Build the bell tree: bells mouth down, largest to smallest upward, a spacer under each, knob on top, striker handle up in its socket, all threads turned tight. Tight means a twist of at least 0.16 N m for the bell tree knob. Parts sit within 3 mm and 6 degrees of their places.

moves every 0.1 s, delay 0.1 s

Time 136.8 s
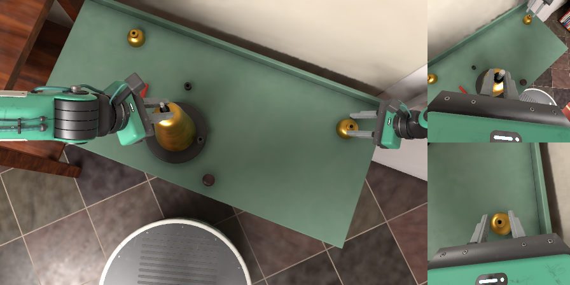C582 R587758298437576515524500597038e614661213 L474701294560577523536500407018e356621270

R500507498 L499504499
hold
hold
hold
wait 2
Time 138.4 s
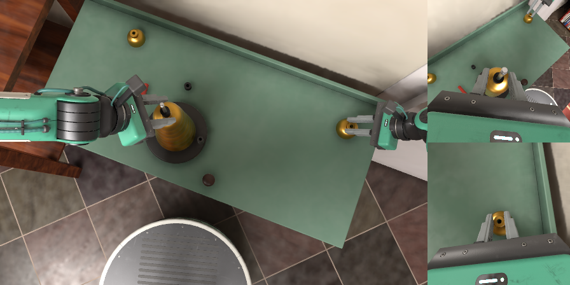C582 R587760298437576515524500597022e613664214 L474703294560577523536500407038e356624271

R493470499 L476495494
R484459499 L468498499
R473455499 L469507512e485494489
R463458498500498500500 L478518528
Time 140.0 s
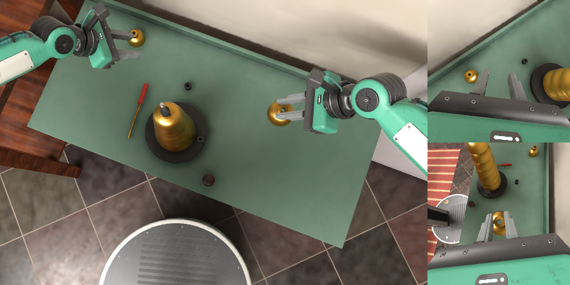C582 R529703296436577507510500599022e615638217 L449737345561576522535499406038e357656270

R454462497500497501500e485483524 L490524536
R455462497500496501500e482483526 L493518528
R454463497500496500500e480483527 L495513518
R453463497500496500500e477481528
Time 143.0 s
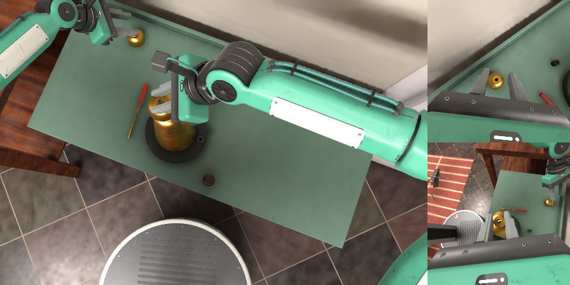C582 R469683294436576499499500600022e585624250 L444749363560576523536500407038e373669273

hold
R500500499
hold
hold
R500508498
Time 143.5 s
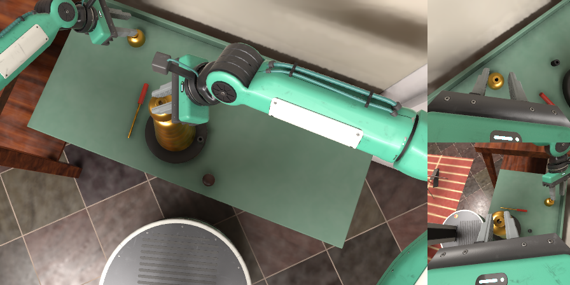C582 R469684294436576499499500600022e585625250 L444749363560576523536500407038e373669273

R500518498
R500526499e495513505
R500526499
R500520499
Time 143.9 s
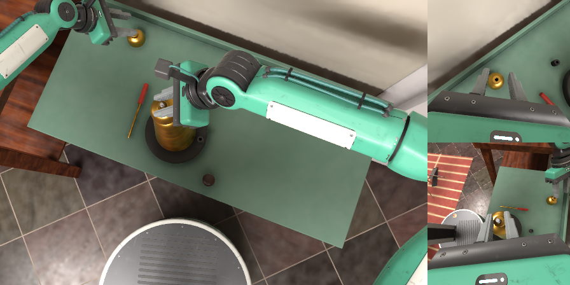C582 R469693294436576499499500600022e585628251 L444749363560576523536500407038e373669273

R500513498
hold
hold
R500500499
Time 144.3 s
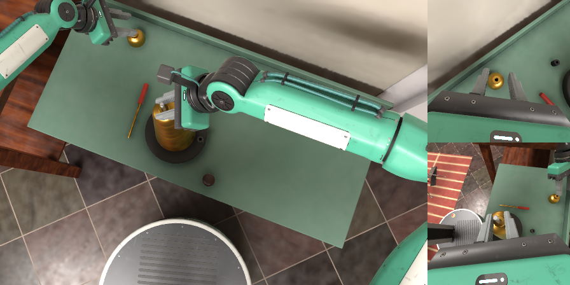C582 R469697294435576499499500600022e584631252 L444749363560576523536500407038e373669273

hold
R500500499500500500514
hold
hold
hold
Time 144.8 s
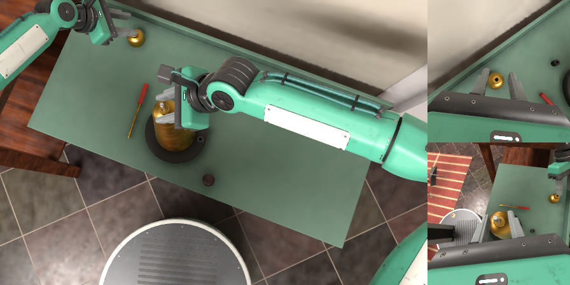C582 R469698294435576499499500600036e584631252 L444749363560576523536500407038e373669273

R502499499
R510496499
R520495500
R529499507
R530507515e512512491
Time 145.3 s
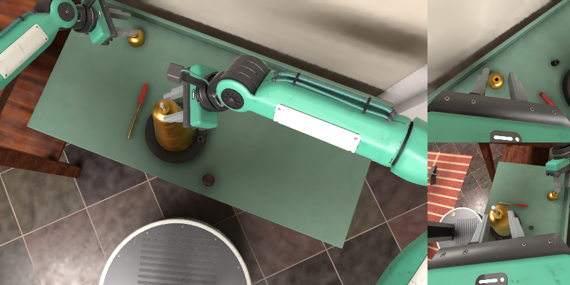C582 R475696295436576499499500600036e588632249 L444749363561576523536500407038e373669273

R521521526e499517502
R509534534e486525511
R501543536e479532515
R500544535e475533516
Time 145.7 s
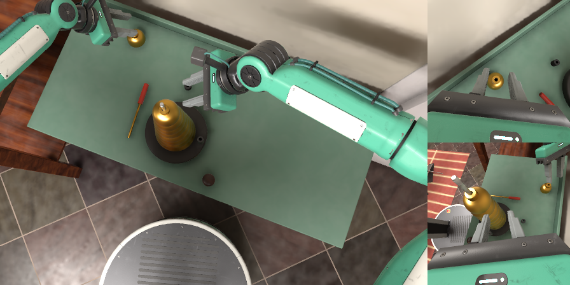C582 R482707307435576499499500600036e588639249 L444749363560576523536500407038e373669273

R499547531e473534515
R498547527
R496549523
R494551521e467537510
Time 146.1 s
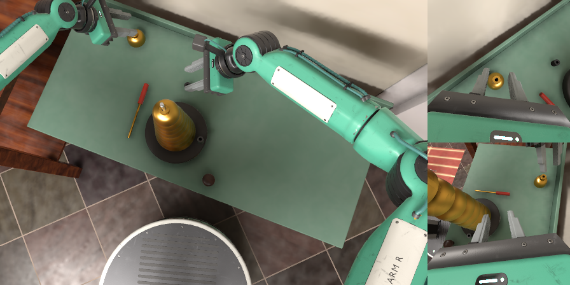C582 R482727320435576499499501600036e579652254 L444749363560576523536500407038e372669273

R492553517501500499500e465536508
R492551514e464535506
R493544509e469532502
R494531505e475523501
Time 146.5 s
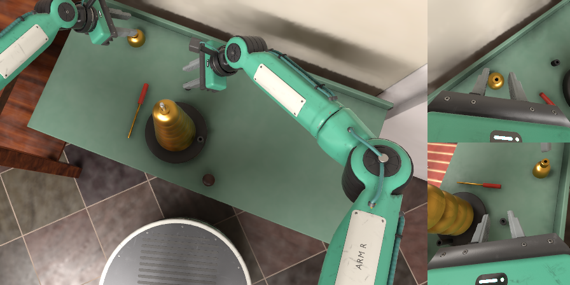C582 R479748327436577498498501600036e566667257 L444749363560576523536500407038e373669273

R496516502
hold
hold
R501499499
R501501499
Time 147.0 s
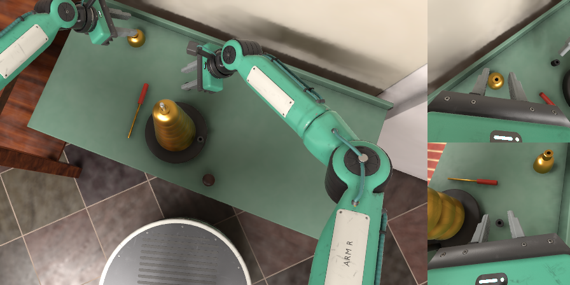C582 R477755328436577499498500600036e560673258 L444749363561576523536500407038e373669273

R500509498
R499517496
R499521496
R500520497
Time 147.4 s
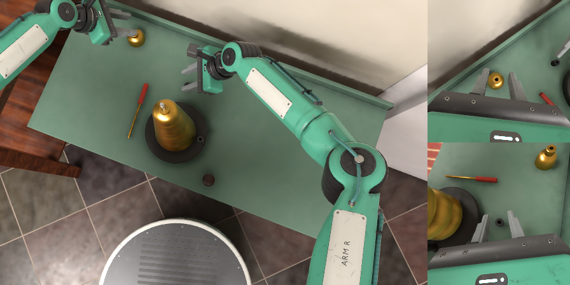C582 R477759328436577499498500600036e558676257 L444749363560576523536500407038e373669273

R500517498
R500514498
R500507499
hold
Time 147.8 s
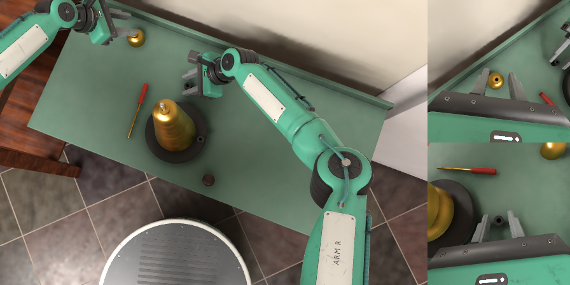C582 R477766327436577499498500600036e554681256 L444749363560576523536500407038e373669273

hold
hold
R501499498500500500465
hold
hold
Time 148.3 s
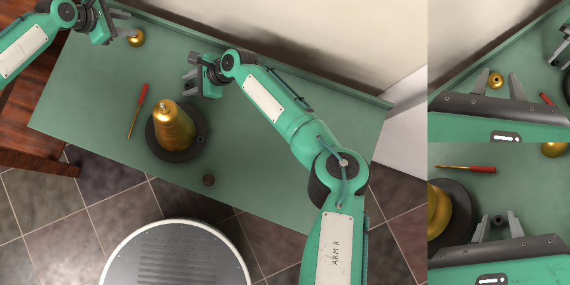C582 R477767327436577499498500600033e554682256 L444749363561576523536500407038e373669273

hold
R500493499
R500484499e504490504
R500471498e512481506
